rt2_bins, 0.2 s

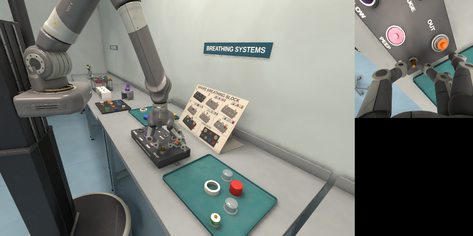R 479 -167 83, 6 -1 -100, 96 -26 6, 8, tips 0 -17 175, 30 94 176, 0 14 178, -30 95 176. Base. Camera 355 -786 487, 26 88 -39, 96 -27 4

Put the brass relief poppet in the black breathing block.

0 128 128 128 128 128 128 235 128 125 128 128 128 128 128 131 129 128 128 128 128 128 128
